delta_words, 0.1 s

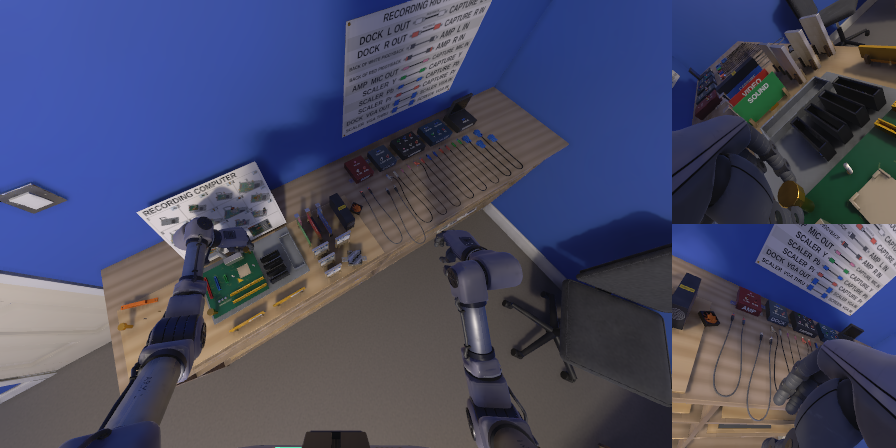R 331 679 212, 0 100 0, -1 0 100, 32, tips 15 23 124, 23 70 125, 5 70 126, -13 70 122, -33 70 109. L -359 855 276, -1 100 1, -94 -1 -35, 9, tips 15 -30 124, 22 -63 125, 5 -45 63, -12 -43 56, -28 -40 51. Base. Head 0 66. Camera 926, 0 91 41, 100 0 0

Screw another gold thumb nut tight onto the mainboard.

R right 0 tipaway 0 open 1t500500500i500500500m500500500r500500500l500500500 L right 0 tipnear 1 cw 18 close 9t501491498i499511497r500500500l500500500 B500500500
